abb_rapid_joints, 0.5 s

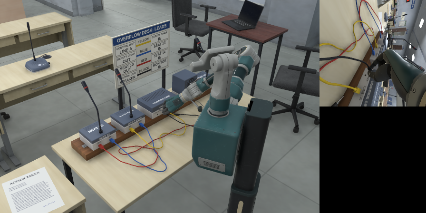R joints 23 109 -63 119 28 8 -3, 417 -403 108, 61 -27 -74, 39 92 -1, 2, tips 16 35 124, 16 58 126, 7 45 63, -10 43 55, -22 42 50. Torso joints 649. Base. Camera -131 993 1128, 32 -77 -55, -92 -39 0
MoveAbsJ [22.9,108.8,-62.5,118.6,28.4,8.4,-2.9], vmax, fine, tool0;
g_MoveTo 1.7;
Set_thumb [16.1,35.0,123.8];
Set_index [15.8,58.3,125.6];
Set_middle [6.6,45.1,62.8];
Set_ring [-10.3,43.2,55.3];
Set_little [-22.3,41.6,50.3];
Set_torso [649.1];
Set_base [0.0,0.0,0.0];

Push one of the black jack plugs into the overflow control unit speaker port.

MoveAbsJ [12.1,103.3,-54.5,112.6,24.3,9.0,2.2], vmax, fine, tool0;
g_MoveTo 0.4;
Set_thumb [15.9,44.2,120.8];
Set_index [16.7,49.5,122.6];
Set_middle [6.5,45.2,62.8];
Set_ring [-10.7,42.6,55.8];
Set_little [-21.9,41.6,50.2];
Set_base [-0.1,0.1,0.0];
